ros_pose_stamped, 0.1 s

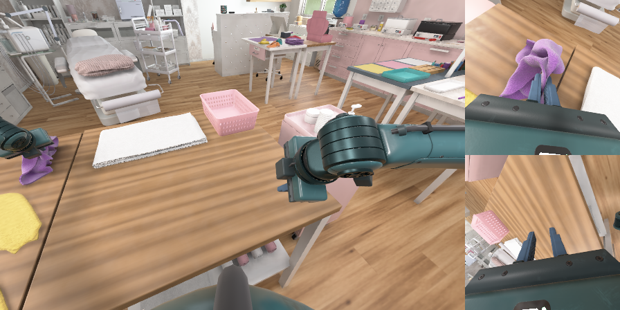R 399 -113 967, 51 13 -85, -86 0 -52, 28. L 610 663 891, 57 49 -66, 67 -74 3, 8. Base. Head 0 40. Camera 114 0 1281, 77 0 -64, 0 -100 0
right_pose: {position: {x: 0.3995, y: -0.1133, z: 0.9668}, orientation: {x: -0.693, y: 0.666, z: -0.144, w: 0.234}}
right_gripper: {position: 0.0284}
left_pose: {position: {x: 0.6104, y: 0.6633, z: 0.8908}, orientation: {x: -0.848, y: -0.331, z: -0.390, w: 0.137}}
left_gripper: {position: 0.0077}
base: {forward: 0.0000, left: 0.0000, turn_left: 0.000}
head: {pan: 0.002, tilt: 0.700}

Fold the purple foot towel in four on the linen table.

right_pose: {position: {x: 0.3994, y: -0.1133, z: 0.9667}, orientation: {x: -0.693, y: 0.666, z: -0.144, w: 0.234}}
left_pose: {position: {x: 0.6114, y: 0.6642, z: 0.9251}, orientation: {x: -0.842, y: -0.324, z: -0.408, w: 0.142}}
left_gripper: {position: 0.0061}
base: {forward: -0.0001, left: 0.0000, turn_left: 0.000}
